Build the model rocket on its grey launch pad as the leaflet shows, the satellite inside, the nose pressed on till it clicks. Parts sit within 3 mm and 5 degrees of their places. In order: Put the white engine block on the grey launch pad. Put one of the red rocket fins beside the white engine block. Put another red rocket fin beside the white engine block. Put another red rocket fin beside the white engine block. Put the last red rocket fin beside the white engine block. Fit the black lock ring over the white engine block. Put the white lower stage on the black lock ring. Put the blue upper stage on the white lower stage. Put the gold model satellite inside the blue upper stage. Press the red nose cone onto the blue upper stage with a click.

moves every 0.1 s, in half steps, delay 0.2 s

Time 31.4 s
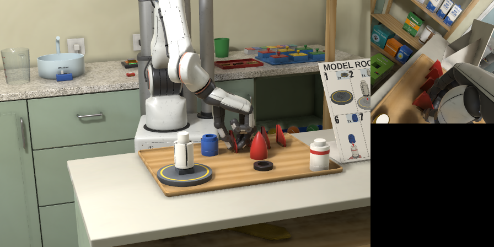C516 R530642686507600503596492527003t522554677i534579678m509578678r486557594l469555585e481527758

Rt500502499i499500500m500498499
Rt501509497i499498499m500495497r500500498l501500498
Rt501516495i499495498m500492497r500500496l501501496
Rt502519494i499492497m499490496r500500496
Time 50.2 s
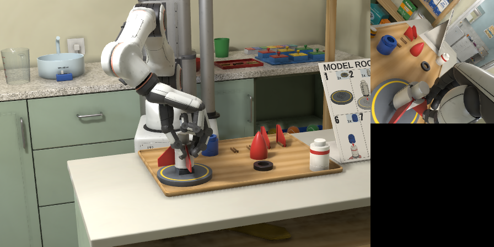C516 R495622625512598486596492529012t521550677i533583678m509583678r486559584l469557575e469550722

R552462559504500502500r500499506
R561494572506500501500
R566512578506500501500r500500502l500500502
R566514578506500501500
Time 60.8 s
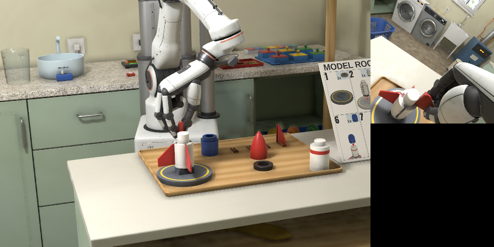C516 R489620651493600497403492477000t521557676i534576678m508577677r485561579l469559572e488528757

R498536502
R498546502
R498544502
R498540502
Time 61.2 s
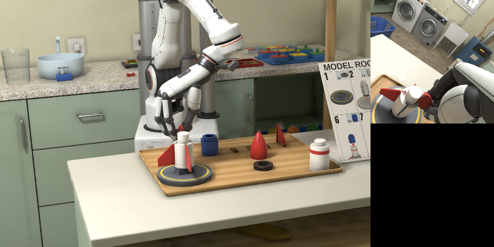C516 R489625651493600498403492477000t521557676i534576678m508577677r485561579l469559572e489529755

R498530502
R498516502
hold
R498498502500500500500
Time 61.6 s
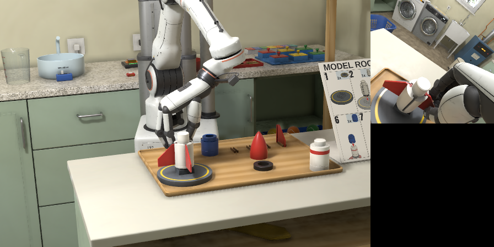C516 R489633651493600498403492477000t521557676i534576678m508577677r485561579l469559572e490530753

hold
hold
Rt502511496i498493497m500494497
R500498502t501503499i500498499m500498499l500501500
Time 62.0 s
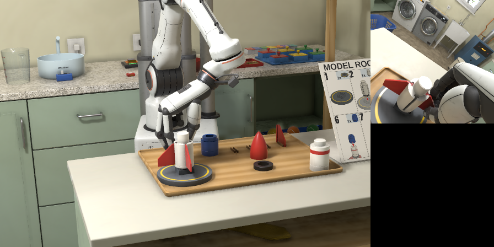C516 R489633651493600497403492477000t521557676i534576678m508577677r485561579l469559572e490530753

R500496502t500499500i500501500m500501500l500500501
R498492502t500499500i500502500m500502500l500499500
R498476502t500499500i500502500m500502500l501499500
R498456504t500498500i500502500m500503500l501500500
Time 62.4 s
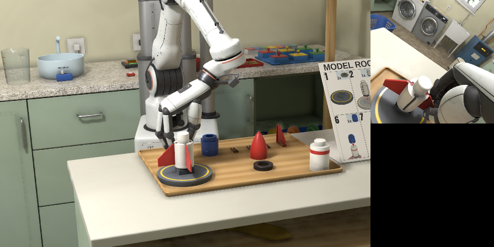C516 R489633651493600498403492477002t521555677i534578678m508579678r485561579l468560573e490530754

R505436512502494500500t500494500i500507500m500506500r500499502l501500502
R515426525502486498500t500489500i500512500m500511500r500498506l501497504
R531442551504470496500t500487500i500514500m500513500r500498505l501498504
R546470576506458495500t500490500m500509500r500498509l501498507
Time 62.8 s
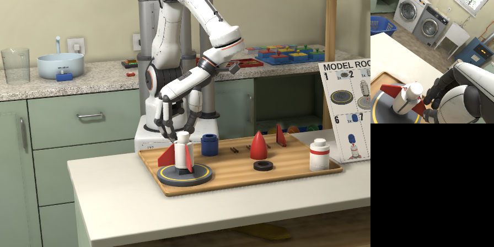C516 R490620653493600498404493472015t521549677i534585678m508585677r485559582l469558574e487527760

R555492587508452497500r500500506
R557502587508450497500r500500505
R559506585510446495500m501500500r500500503l501500502
R560508582512442495500r500500503l501500502
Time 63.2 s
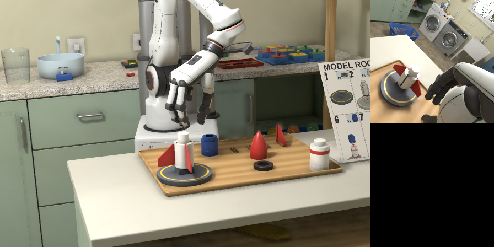C516 R502617671495600501419497441034t521539676i534594678m508594677r486558590l469556581e480523780

R561508572510440497500l501500502
R562508562510436499500r500499502l500499502
R563506552510434499500
R560506542510434499500
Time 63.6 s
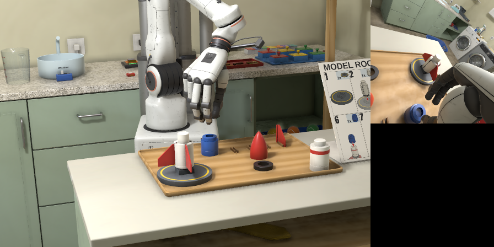C516 R516619687494600506455503411034t521539677i534594678m509594677r486558593l470556584e471523794

R557504530508436499500
R559504524506434499500l501500500
R558504520506434499500
R556504517506434499500
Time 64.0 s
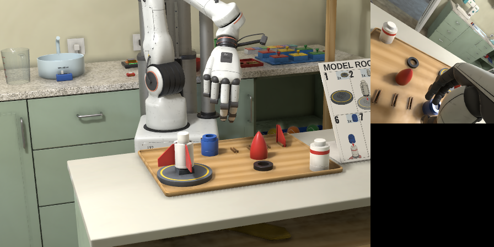C516 R529621695488599508503508400034t521539677i534594678m509594677r486557594l469555584e466524799

R555502511504434502500
R555502507502436502500
R553504503502436500500
R550504501502436500500
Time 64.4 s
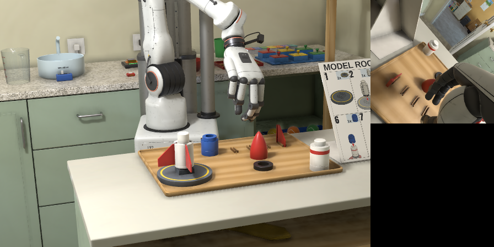C516 R541622698481598504551513415034t521539677i534594678m509594677r486557594l470555584e468523797

R550504501502436502500
R550504501502436502500
R550504501502436502500
R550504501500434502500
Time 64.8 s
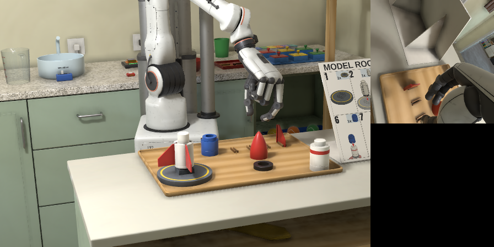C516 R552623699477597495584517449034t521539677i534594678m509594677r486557594l470555584e473522791

R550506501500434500500
R548510501500436500500
R542516500500444500500
R536522500500452500500
